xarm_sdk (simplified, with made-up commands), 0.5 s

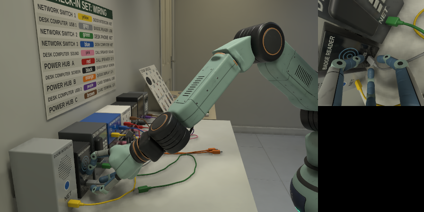R 639 320 40, 80 -9 -59, -59 7 -81, 34, tips 0 -26 147, 21 12 147, -21 12 147. Base. Camera 354 903 381, 18 -96 -22, -98 -19 -1
arm.set_servo_cartesian([638.8, 319.6, 40.2, -126.3, -0.1, -96.5])
arm.set_gripper_position(204)
arm.move_thumb(0.0, -26.5, 147.2)
arm.move_index(21.1, 12.2, 146.7)
arm.move_middle(-21.0, 12.0, 146.9)
base.move(0.0, 0.0, 0.0)

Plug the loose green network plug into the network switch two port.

arm.set_servo_cartesian([589.9, 315.5, 71.6, -126.3, 0.0, -91.6])
arm.set_gripper_position(156)
arm.move_thumb(0.0, -23.8, 147.0)
arm.move_index(19.4, 10.9, 146.8)
arm.move_middle(-18.7, 10.9, 146.8)
base.move(-0.1, 0.0, 0.0)
